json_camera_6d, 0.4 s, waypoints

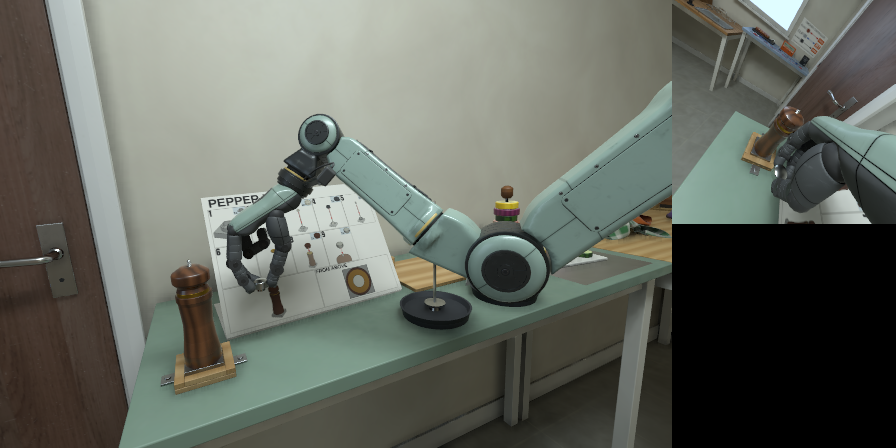R -128 95 563, 5 98 19, -98 8 -16, 11, tips 20 41 148, 32 76 150, 8 67 148, -13 52 67. Base. Camera 325, -6 -98 -19
{"arm": {"position": [-0.128, 0.095, 0.563], "rotation": [0.176, 0.176, -0.969, -0.983, 0.085, -0.164], "gripper": 0.011, "thumb": [0.020, 0.041, 0.148], "index": [0.032, 0.076, 0.150], "middle": [0.008, 0.067, 0.148], "ring": [-0.013, 0.052, 0.067]}, "base": [0.000, 0.000, 0.000]}

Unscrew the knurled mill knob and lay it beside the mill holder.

{"arm": {"position": [-0.095, 0.170, 0.562], "rotation": [0.019, 0.186, -0.982, -0.998, 0.064, -0.007], "gripper": 0.000, "thumb": [0.023, 0.071, 0.135], "index": [0.028, 0.057, 0.143], "middle": [0.007, 0.055, 0.142], "ring": [-0.013, 0.052, 0.067]}, "base": [0.000, 0.000, 0.000]}
